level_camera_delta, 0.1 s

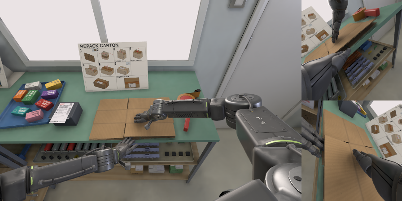R -20 654 432, 11 99 -10, -71 15 69, 26, tips 46 87 62, 23 121 81, 3 130 84, -14 120 84, -34 103 72. L -102 680 277, 18 98 -8, -20 -4 -98, 29, tips 47 -87 62, 22 -120 81, 3 -136 75, -15 -129 72, -33 -103 71. Base. Head -21 46. Camera 1488, 0 72 69, 100 0 0

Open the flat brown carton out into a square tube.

R504509495495499495485t501500500i500500500m507471522r499502496l500500500 L501506497496500501485t500500500i500500500m500512515r499512515l500501500 B500500500
